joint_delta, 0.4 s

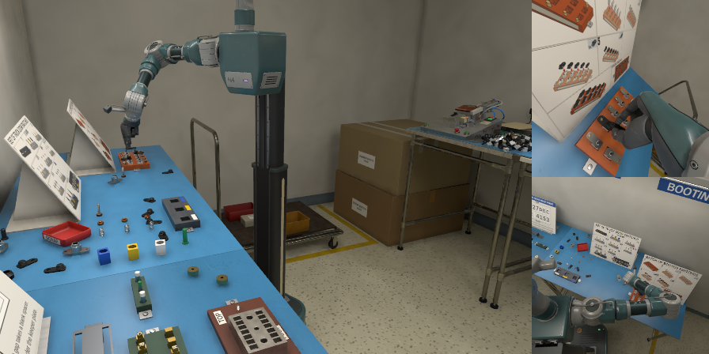R joints 80 90 -117 120 -133 89 -30, 294 -471 998, 2 0 -100, -29 -96 0, 1, tips 16 35 124, 16 56 125, 7 45 62, -10 42 56, -22 41 51. Torso joints 881. Base. Camera 1176 1066 1389, -72 -62 -30, -65 76 1

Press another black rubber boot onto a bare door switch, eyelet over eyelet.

R496645493456484424410499t501510497i501490497m500500500r500500500l501499501 T499 B500500500
